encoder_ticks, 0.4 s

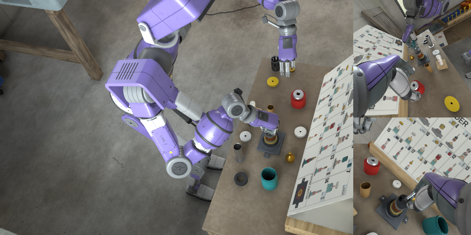R joints 42 23 -37 128 8 -91 35, 437 -65 120, 3 1 -100, 98 19 3, 2, tips 15 33 124, 16 55 126, 6 45 63, -10 42 56. L joints 92 69 -77 114 101 -54 -38, 433 187 182, 1 0 -100, -26 97 0, 55, tips 15 -11 124, 24 -81 125, 6 -82 125, -10 -40 66. Torso joints 432. Base. Camera 709 -817 1527, -38 42 -82, 91 35 -23
2521,2310,1624,3502,2144,1010,2444,2,15,33,124,16,55,126,6,45,63,-10,42,56,3098,2830,1176,3344,3192,1431,1612,55,15,-11,124,24,-81,125,6,-82,125,-10,-40,66,432,0,0,2048

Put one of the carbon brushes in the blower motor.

2509,2312,1621,3491,2135,1032,2445,0,16,45,120,18,44,122,6,45,63,-10,43,55,3098,2830,1176,3344,3193,1431,1612,55,15,-11,124,24,-82,125,6,-82,125,-10,-40,66,432,0,0,2048
